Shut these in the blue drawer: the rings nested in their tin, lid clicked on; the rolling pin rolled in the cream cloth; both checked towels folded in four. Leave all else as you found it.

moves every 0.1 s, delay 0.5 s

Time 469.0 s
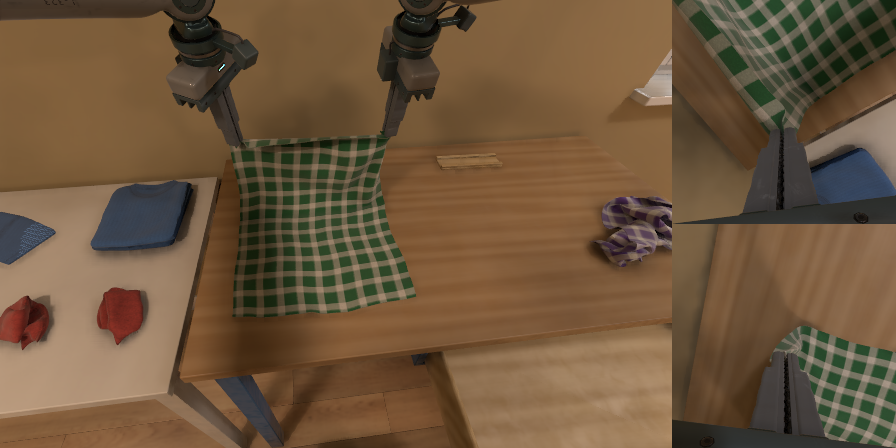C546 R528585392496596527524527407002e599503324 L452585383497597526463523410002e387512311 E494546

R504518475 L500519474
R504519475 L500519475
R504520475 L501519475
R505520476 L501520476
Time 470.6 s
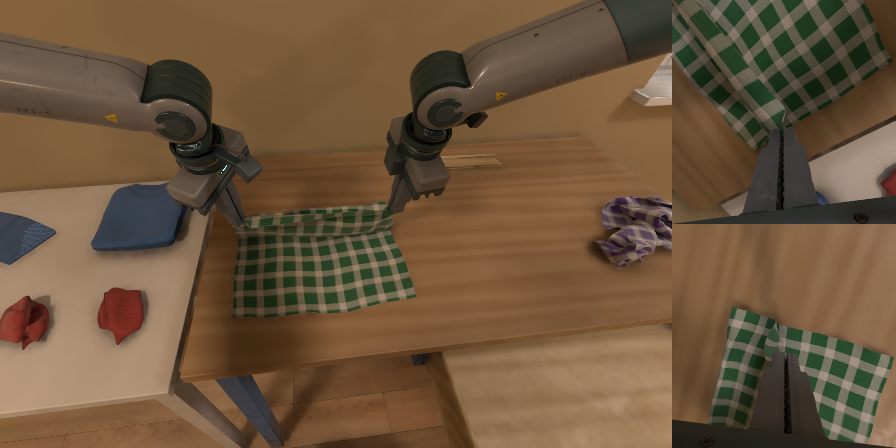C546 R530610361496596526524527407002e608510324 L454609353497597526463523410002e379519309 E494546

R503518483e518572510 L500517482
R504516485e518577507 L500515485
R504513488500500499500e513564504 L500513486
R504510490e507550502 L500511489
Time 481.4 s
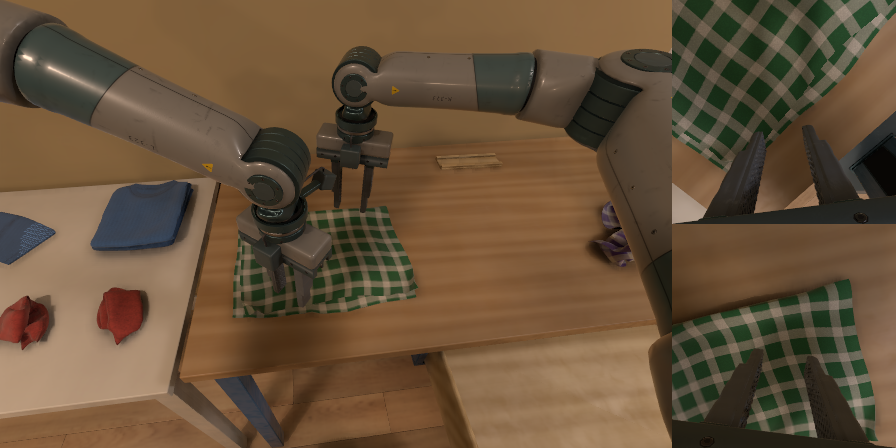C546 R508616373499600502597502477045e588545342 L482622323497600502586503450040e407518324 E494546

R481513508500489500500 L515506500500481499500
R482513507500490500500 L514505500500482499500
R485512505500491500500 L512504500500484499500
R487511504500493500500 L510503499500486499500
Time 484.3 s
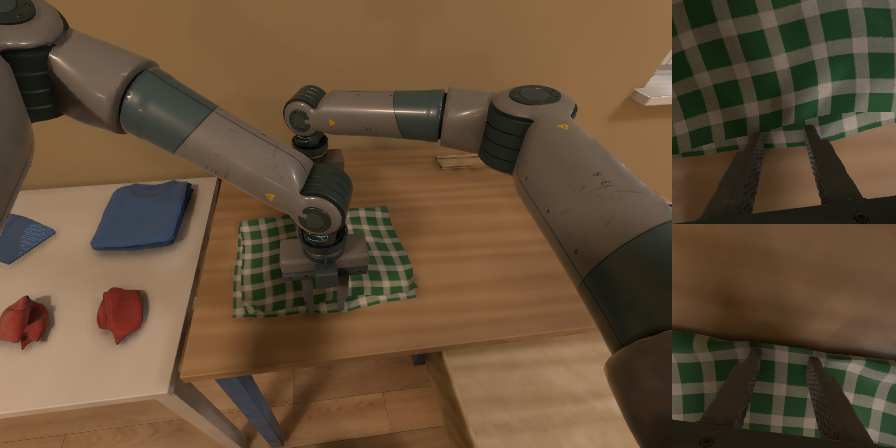C546 R489635382500600500599500511049e565557347 L496636324500600500599500511043e422528331 E494546

hold
R500501499500500500497 L500503499500500499496
hold
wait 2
R500501499500500500495 L500503499499500500495
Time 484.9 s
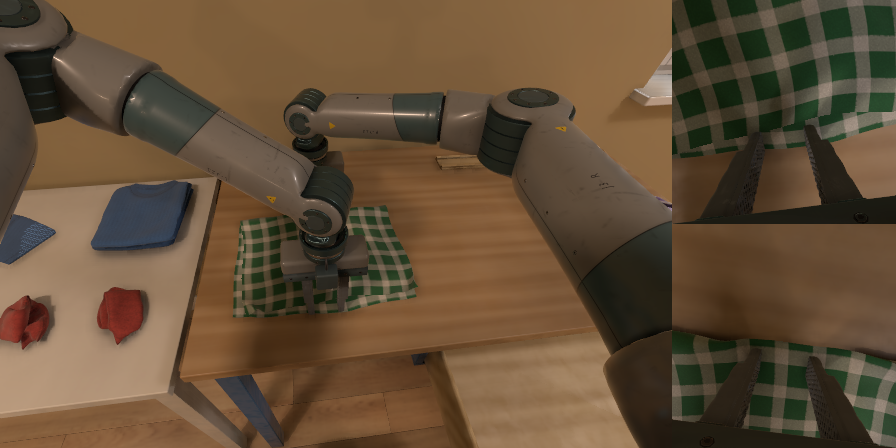C546 R489636383500600500599500511049e565558347 L496636324499600500599501511043e423528331 E494546

hold
hold
L500503499500500499500
R500501499500500500496 L500503499500500499496
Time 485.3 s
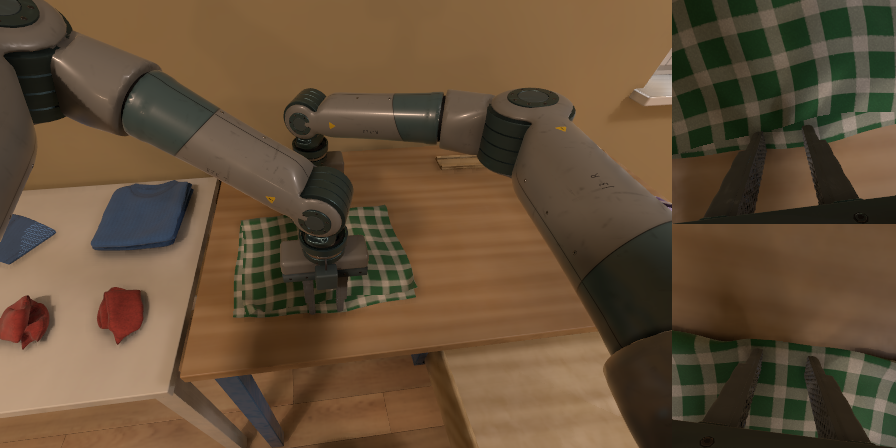C546 R489636383500600500599500511046e565558347 L496636324500600501599500511040e423528331 E494546

hold
hold
hold
R500501499500500500496 L500503499500500499495
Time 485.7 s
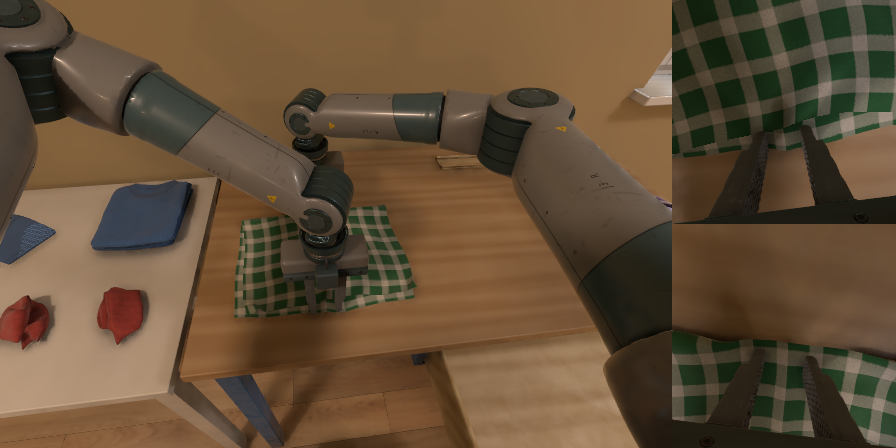C546 R489636383500600500599500511041e565558347 L496636324499600500599501511035e423528331 E494546

hold
hold
hold
R501501499500500500496 L500503499499500500496
hold
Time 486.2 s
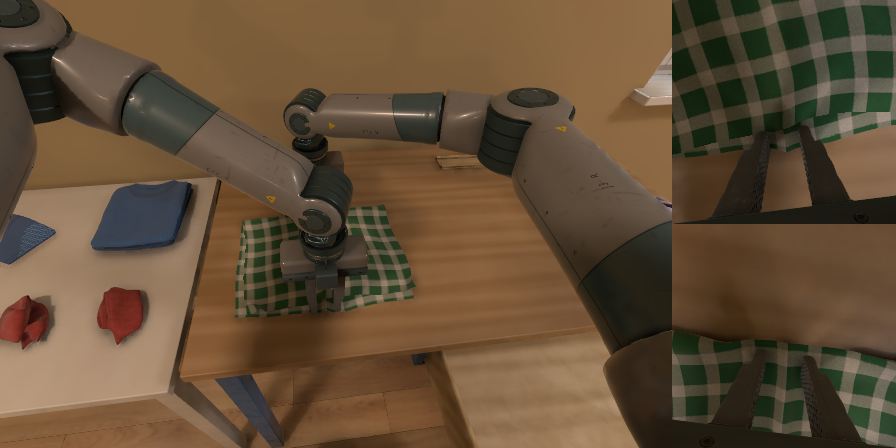C546 R488636383500600500599500511034e565558347 L496636324499600500599501511027e423528331 E494546

hold
hold
R501501499499500500495 L501503499500500499495
hold
R501502499
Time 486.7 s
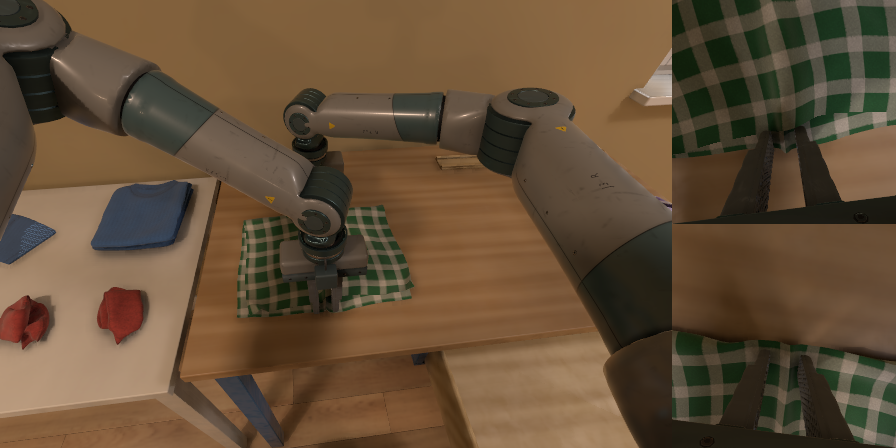C546 R488636383500600500599500511031e565558347 L496636324499600500599501511024e423528331 E494546

R501502499500500499500
hold
R501502499500500499496 L500503499500500499496
hold
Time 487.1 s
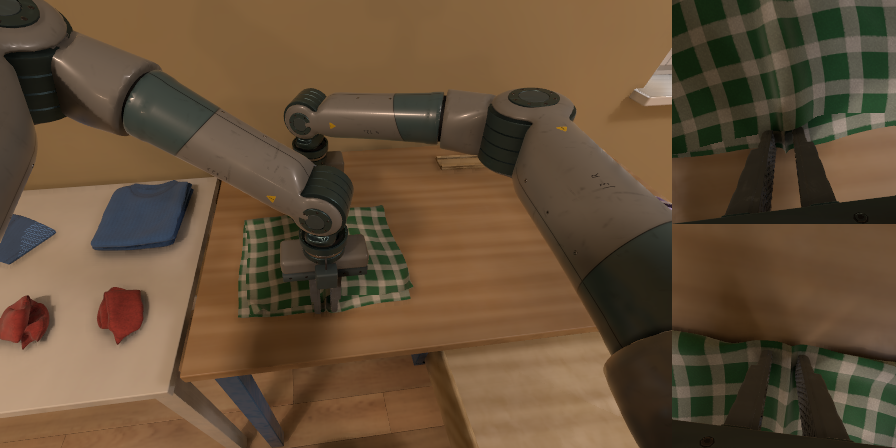C546 R488636383499600500599501511026e565558347 L496636324499600500599501511019e423528331 E494546

hold
hold
R501502499500500500496 L501503499499500500496
hold
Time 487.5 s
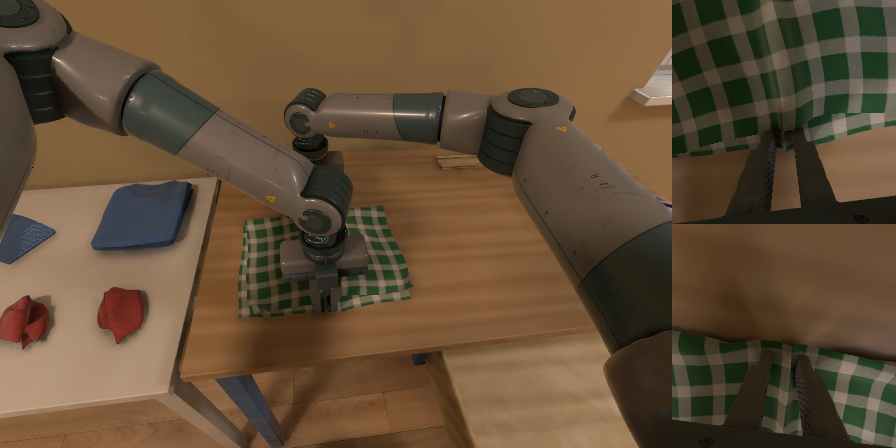C546 R488636383500600500599500511023e565558347 L496636325499600500599500511016e423528331 E494546

hold
hold
R501502499500500499495 L500503499500500499496
hold
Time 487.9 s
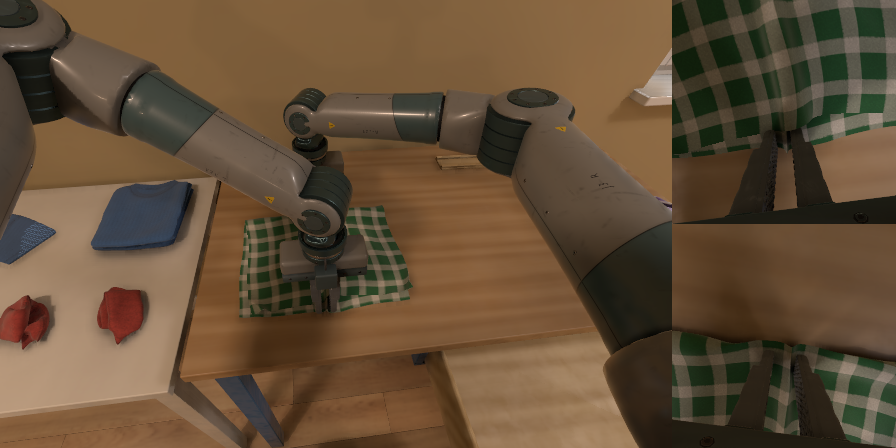C546 R488636383500600500599500511019e565558347 L496636325500600501599500511012e422528331 E494546

hold
hold
R501502499500500500495 L500503499500500500497
hold
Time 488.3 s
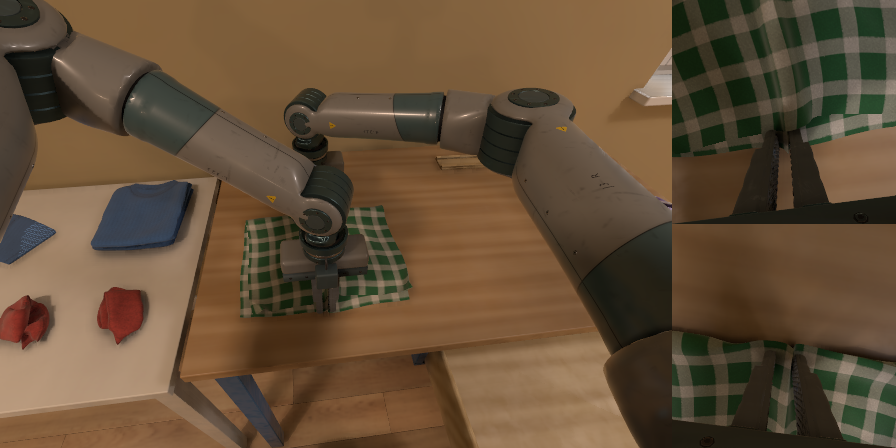C546 R488636383499600500599501511019e565558347 L496636325499600500599501511012e423528331 E494546

R501502499500500500496
hold
hold
hold
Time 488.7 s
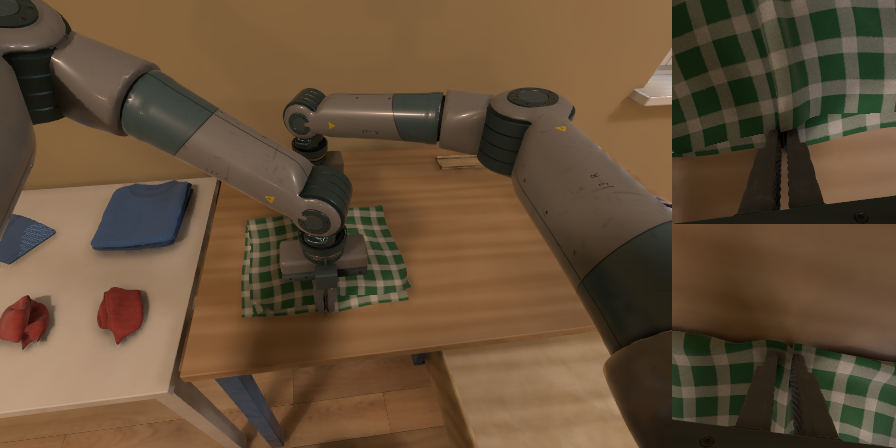C546 R488636383500600500599500511015e565558347 L496636325500600500599500512007e422528331 E494546

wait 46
R501503499499500499495
hold
hold
hold
hold
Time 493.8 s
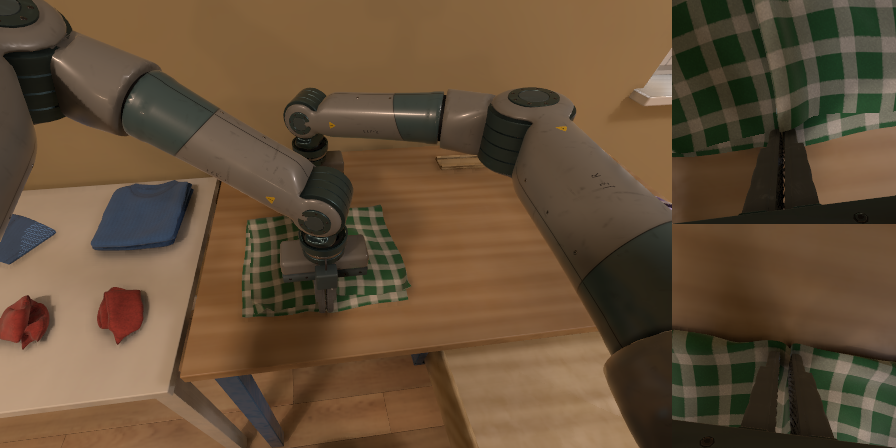C546 R488636383499600501599501511011e565558347 L496636325500600501599500511003e423528331 E494546

hold
hold
hold
hold
hold
